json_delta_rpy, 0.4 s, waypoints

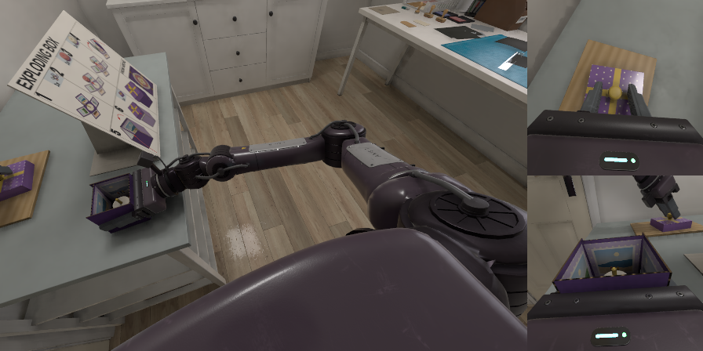R 462 195 40, 8 99 -14, 100 -8 0, 89. L 685 444 52, 67 8 -74, 13 -99 0, 40. Base. Camera 119 -31 455, 51 -27 -82, -46 -89 0

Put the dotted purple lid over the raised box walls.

{"right": {"position": {"x": 0.8, "y": 0.1, "z": -0.6}, "rotation": {"roll": 0.1, "pitch": -0.2, "yaw": 0.1}, "grip": 0.77}, "left": {"position": {"x": 0.0, "y": 0.1, "z": -0.1}, "rotation": {"roll": 0.3, "pitch": 0.2, "yaw": 0.0}, "grip": 0.24}, "base": {"forward": 0.1, "left": 0.0, "turn_left": 0.0}}
